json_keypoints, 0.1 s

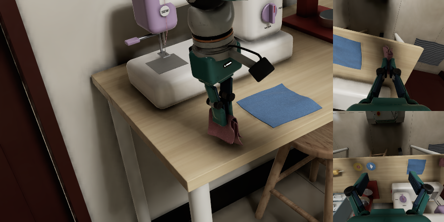R 550 24 989, 0 0 -100, 0 100 0, 96. L 620 373 818, 0 -6 -100, -17 98 -6, 4. Camera 134 689 1214, 77 -33 -54, -47 -87 -13
{"right": {"points": [550.1, 24.0, 1108.6, 549.9, -34.0, 988.6, 549.9, 82.0, 988.6]}, "left": {"points": [620.2, 379.7, 937.8, 618.3, 384.6, 817.3, 622.4, 361.3, 818.6]}}

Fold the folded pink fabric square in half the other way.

{"right": {"points": [550.1, 24.3, 1108.7, 550.0, -33.7, 988.7, 550.0, 82.3, 988.7]}, "left": {"points": [618.7, 384.4, 928.0, 618.4, 385.0, 807.6, 622.0, 364.5, 809.3]}}
